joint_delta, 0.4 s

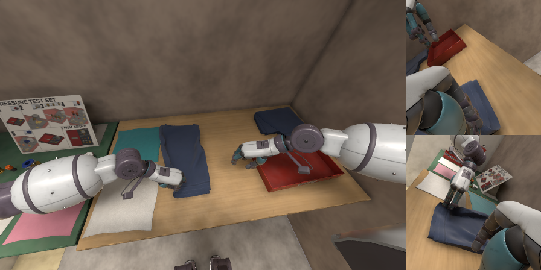R joints 63 83 -73 134 96 -31 -37, 421 -208 157, 5 20 -98, 31 93 20, 23, tips 21 27 153, 22 89 155, 9 54 92. L joints 63 61 -80 129 74 -45 -30, 392 88 56, 0 -5 -100, 1 100 -5, 0, tips 19 -51 153, 29 -60 154, 6 -62 153. Torso joints 525. Base. Camera 157 -8 695, 64 -7 -77, -12 -99 0

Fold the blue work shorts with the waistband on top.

R500500500500500500500501t500500500i500500500m500500500 L507480506507484484534500t506470487i500520491m500507497 B500500500
